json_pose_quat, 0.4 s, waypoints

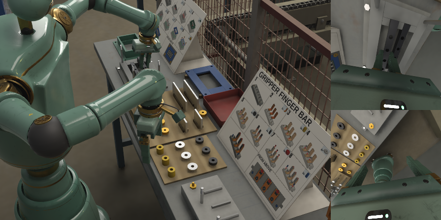R 472 -245 220, 0 -1 -100, -17 -98 1, 110. L 351 449 52, -13 -5 -99, -90 -41 14, 16. Base. Camera 607 -1144 1041, -8 79 -61, 100 9 -2
{"right": {"position": [0.472, -0.245, 0.220], "rotation": [0.003, 0.996, -0.087, -0.002], "gripper": 0.110}, "left": {"position": [0.351, 0.449, 0.052], "rotation": [0.057, 0.840, -0.538, -0.042], "gripper": 0.016}, "base": [0.000, 0.000, 0.000]}

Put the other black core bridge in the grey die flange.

{"right": {"position": [0.472, -0.246, 0.220], "rotation": [0.003, 0.997, -0.081, -0.002]}, "left": {"position": [0.353, 0.450, 0.052], "rotation": [0.062, 0.838, -0.541, -0.034], "gripper": 0.000}, "base": [0.000, 0.000, -0.001]}
